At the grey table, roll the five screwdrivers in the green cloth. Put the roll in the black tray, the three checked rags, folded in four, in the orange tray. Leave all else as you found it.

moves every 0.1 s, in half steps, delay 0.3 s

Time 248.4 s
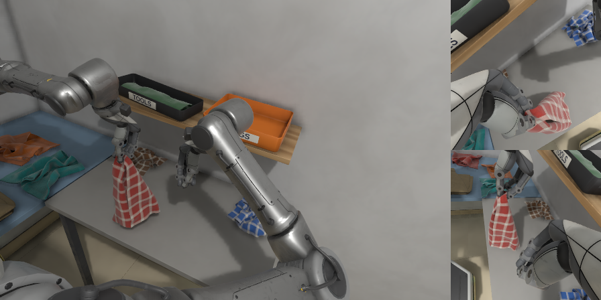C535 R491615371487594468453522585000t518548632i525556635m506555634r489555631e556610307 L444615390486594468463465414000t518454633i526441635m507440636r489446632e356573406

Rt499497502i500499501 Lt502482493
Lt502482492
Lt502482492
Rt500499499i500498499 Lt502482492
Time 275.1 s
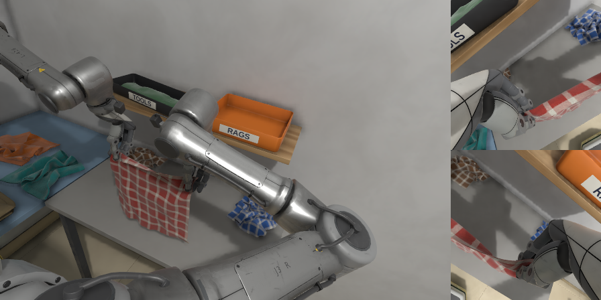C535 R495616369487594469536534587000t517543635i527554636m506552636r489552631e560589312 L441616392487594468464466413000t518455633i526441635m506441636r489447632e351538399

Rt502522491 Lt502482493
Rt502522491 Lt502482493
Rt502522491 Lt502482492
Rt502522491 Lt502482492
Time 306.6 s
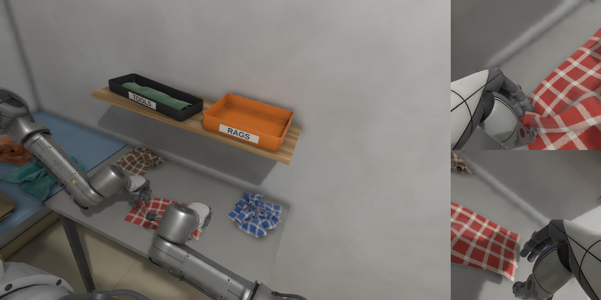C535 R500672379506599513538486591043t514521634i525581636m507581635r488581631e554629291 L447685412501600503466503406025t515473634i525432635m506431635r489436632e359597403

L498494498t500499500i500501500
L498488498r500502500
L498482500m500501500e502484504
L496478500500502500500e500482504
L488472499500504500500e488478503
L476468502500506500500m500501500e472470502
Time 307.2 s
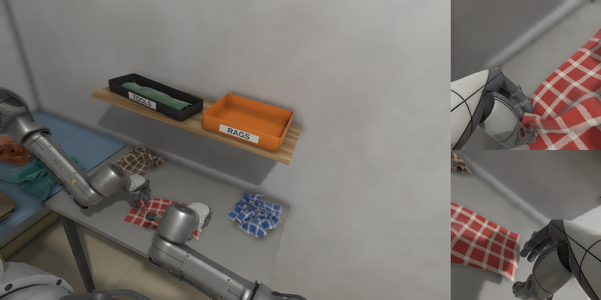C535 R500672379506599513538486591043t514521634i525581636m507581635r488581631e554629291 L447683412501600503466503406024t515472634i525433635m506432635r489438632e359595404

L457462504500510500500i500493500m500494500r500488500e450458500
L445460505498514500500t499504500i500490500m500490500r500487499
L441458505498516502500t499507500i500488500m500488500r500483500
L441456507498516502500t498510500i500489500m500488500r500488500
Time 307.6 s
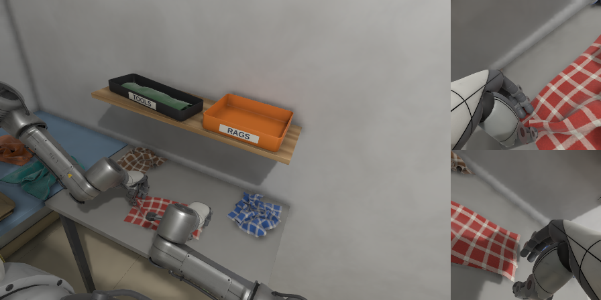C535 R500672379505599513538486591043t514521634i525581636m507581635r488581631e554629291 L444678413501600503463503407023t515472634i525433635m506433635r489438632e353589404

L441458505498516502500t498510500i500489500m500489500r500487500
L443460505498516502500t498511500i500489500m500489500r500488500e434450478
L453466504498512500500t498510500i500490501m500491501r500490500e449454484
L466474503498508500500m500494500e463468485
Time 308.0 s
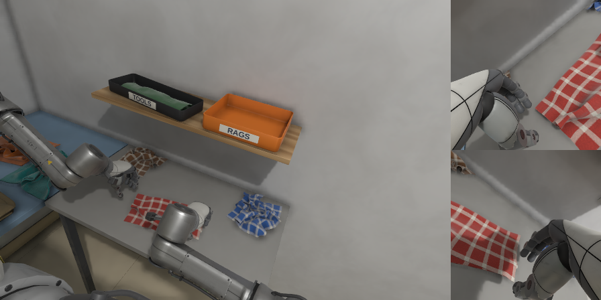C535 R500672379506599513538486591043t514521634i525581636m507581635r488581631e554629291 L432669414501600502453502412046t514480634i525418635m506418635r489418632e338579401

L482486500i500497500e481484492
hold
hold
hold
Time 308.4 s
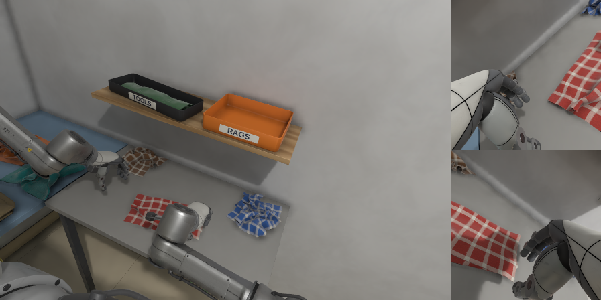C535 R499672379506599513538486591043t514521634i525581636m507581635r488581631e554629291 L423663415500600500446500416068t512491634i525407636m506407635r489407631e329573398

hold
Rt501508501i501511500m500505501r500501500
Rt505531498i502535495m500522503r499514502
Rt511557487i503558482m499559494r497541498
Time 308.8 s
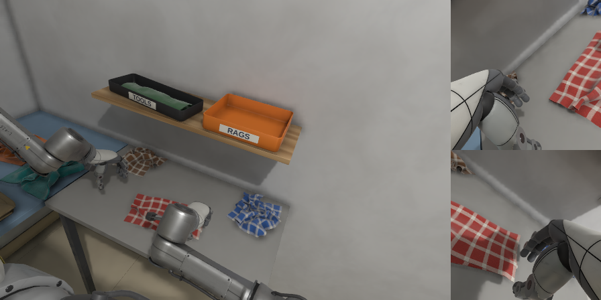C535 R500672379506599513538486591043t514521634i525581636m507581635r488581631e554629291 L423663415500600500446500416069t512492634i525407635m506407635r489407631e329572398

Rt515572467i503555474m498573478r495560485
Rt511551471i502537475m498555474r494556474
Rt506526481m499521485
Rt502506495i500505495m500507492r498509492
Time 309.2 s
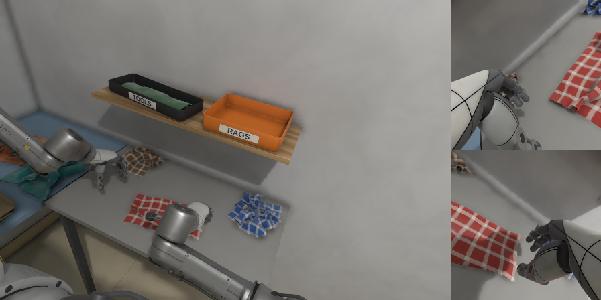C535 R500672379506599513538486591046t524576624i528637620m506639631r486622629e554629291 L423663415500600500446500416069t512492634i525407635m506407635r489407631e329572398

Rt500501498i496490510m499495504r499498502
Rt498488499i490458528m499460520r500476515
Rt496469493i490423530m500406508r504423515
Rt494453485i495413514m502400468r507399477
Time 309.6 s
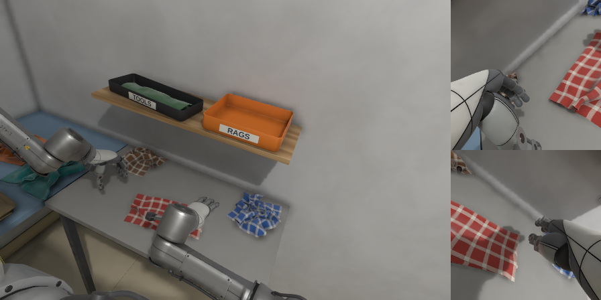C535 R500672379506599513538486591039t529601605i528651609m505661614r481652611e554629291 L423663415500600500446500416069t512492634i525407635m506407635r489407631e329572398

Rt495458484i500444502m502433449r507423449
Rt498480486i502468496m502478463r504470450
Rt499492494i501490498
Rt500497498i500498499m500499494r500500492
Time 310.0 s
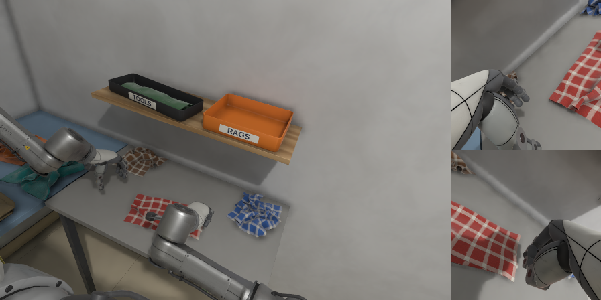C535 R500672379506599513539486591000t523556593i518563637m506551597r488547596e554629291 L423663415500600500446500416069t512492634i525407635m506407635r489407631e329572398

Ri500498499 Lt500499500
Rm500500497 Lt501491501i501490499m500496501r500499500
Ri500498500 Lt507459499i502470493m500480501r499488500
Lt512432488i503453481m499457496r497466495
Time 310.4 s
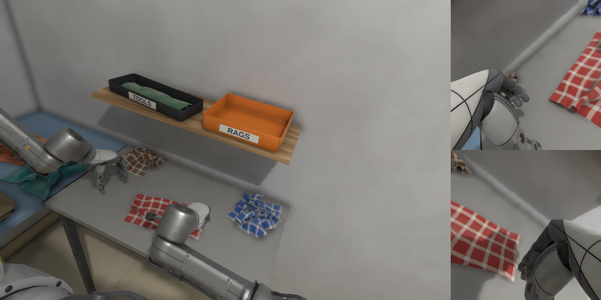C535 R500672379506599513538486591000t523548587i519553635m506547582r489544572e554629291 L423663415500600500446500416069t512492634i525407635m506407635r489407631e329572398

Lt516419468i503457477m499441480r495457488
Lt512442468m499451475r494454476
Li501489491
Lt501495496i500492492m499496496r498491493
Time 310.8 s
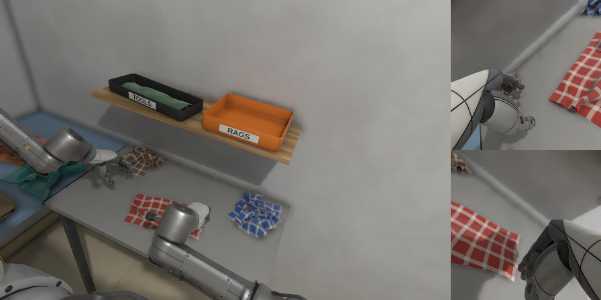C535 R500672379506599513538486591000t523548587i519552635m506547581r489544572e554629291 L423663415500600500446500416050t523427625i528360619m506362631r486374627e329572398

Lt499503502i496506506m499507506r500503503
Lt498513502i490538525m499549522r501525516
Lt496528494i490575530m500596503r504578512
Lt494546485i495586515m502600463r507600473
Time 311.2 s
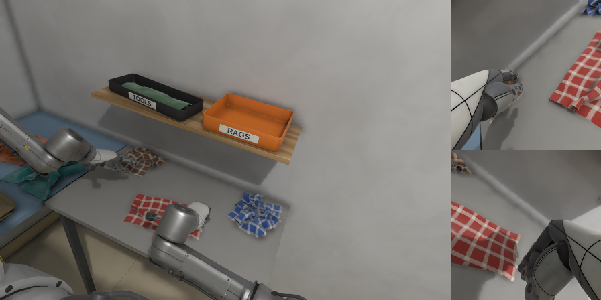C535 R500672379506599513538486591000t523548587i519552634m506547581r489544572e554629291 L423663415500600500446500416040t529400606i528349609m505340616r482350612e329572398

Lt495539484i500561501m503561450r506575446
Lt498523484i502532496m502518467r504528451
Lt500506493
Lt500503497i500505499m500501494r500500494
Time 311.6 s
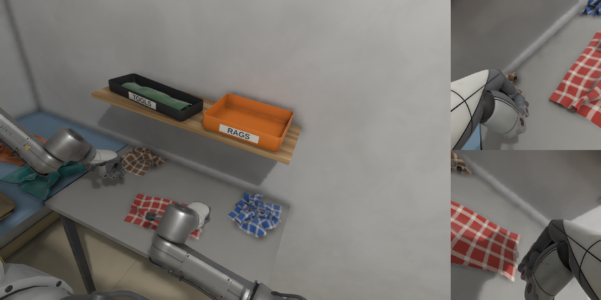C535 R500672379506599513538486591000t523548587i519552634m506547581r489544572e554629291 L423663415500600500446500416000t523443595i518436637m506450594r489454594e329572398

R498498500500498500500e498492498 Lt500502498m500500495
R492498503500492502500e500488502 L503500494502500500500m500500496
R485496511502486502500 L503500490504496498500r500500499
R476496520502476502500 L505506486506494497500
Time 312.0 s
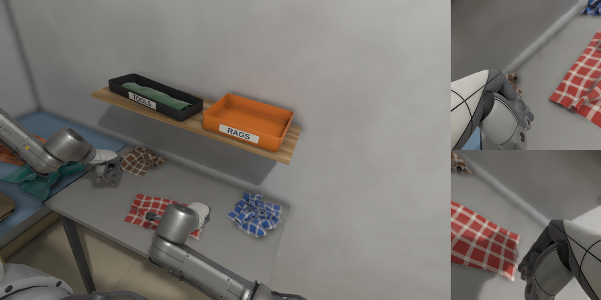C535 R499672379505599513538486591000t523548587i519552634m506547581r489544572e554629291 L423663415500600500446500416000t523451588i519448634m507453582r489457572e330572398

R469492527502468504500 L507506485508492497500
R465492531499464506500 L508506483508490497500
R465490533501464506500 L508504483508488495500
R465490531501464506500 L510506483510490495500
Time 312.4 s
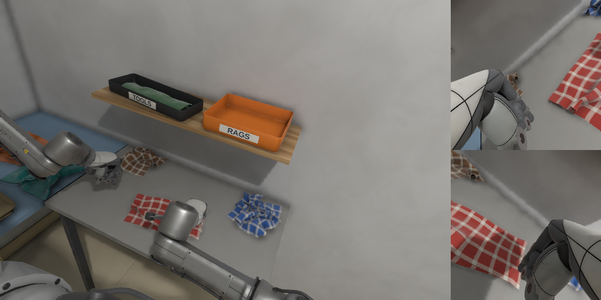C535 R494671384501599514521486597000t523548587i519552634m506547581r489544572e555626293 L425664413502600505450505413000t522452587i519448634m507453580r489457571e331576398

R465490531501464506500e506468529 L508508483510490497500
R467492531501464506500e505464533 L508508483508490497500
R465492533501464506500 L508506483508490497500
R465492533501464506500 L510506481508490495500
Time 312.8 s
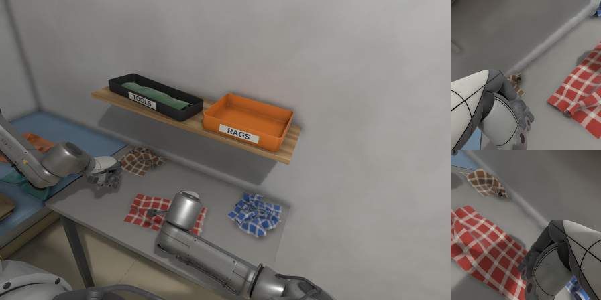C535 R486670391494599513496487599000t523548587i519552634m506547581r489544572e556621298 L426666410504599512457512410000t522452587i519448634m507453580r489457571e333582399

R465492531501464506500 L508506481510490495500
R465492531502462504500 L508508483510490497500
R463492533501464506500 L510506483508490497500
R463494531499466508500 L512508483508490497500e532528505
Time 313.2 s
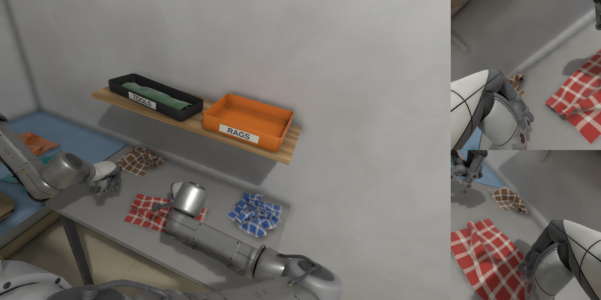C535 R480669397488599512474486596000t523548587i519552634m506547581r489544572e556614305 L428667408507598517464518409000t522452587i519448634m507453580r489457571e337589400

R465500529499466508500 L513510485508490497500
R466506527499468510500 L517512485508490499500
R466512527499470512500 L521514486506492499500
R464514525497470512500 L521516486506492499500
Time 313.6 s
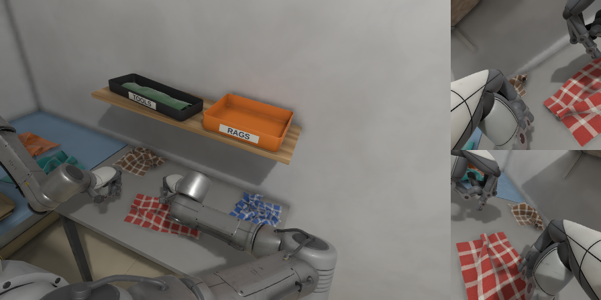C535 R472669404481598508452484586000t523548587i519552634m506547581r489544572e553605316 L430669405507597524471525408000t522452587i519448634m507453580r489457571e342595400

R458516522497470514500e441390599 L521514488506492499500
R454516516497474512500e405350620 L517512489506494499500
R478508520499484508500e379342618 L515510491506494499500
R494502524500488504500e378384592 L513508489
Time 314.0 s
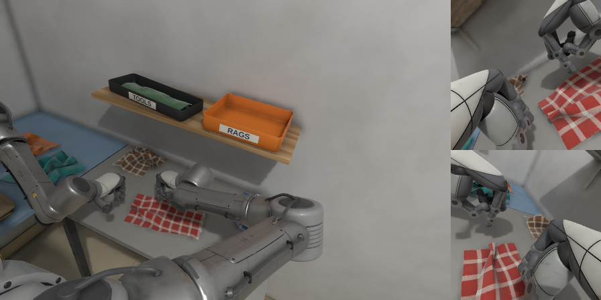C535 R464672409472596501435480574000t523548587i519552634m506547581r489544572e546590331 L435672403507596528477529407000t522452587i519448634m507453580r489457571e350603400

R486504521499482506500e392448565 L515508489504494500500
R471514515497474510500e407510550 L519514488506492501500
R466518519497470512500 L525514486506492499500
R464518521497470512500e431568530 L525514486506492499500
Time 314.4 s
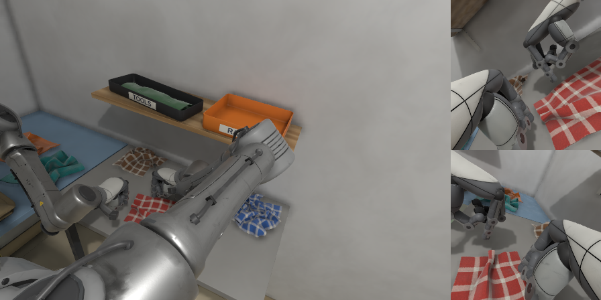C535 R459674414467594497428477565000t523548587i519552634m506547581r489544572e524568350 L437674401506595531480532407000t522452587i519448634m507453580r489457571e355608399

R466520519497474510500e451578514 L519514488506494499500
R473518514497480508500e463576505 L515512491506494499500
R483520507499488506500e476564498 L510512495
R490520501e488554497 L504510500
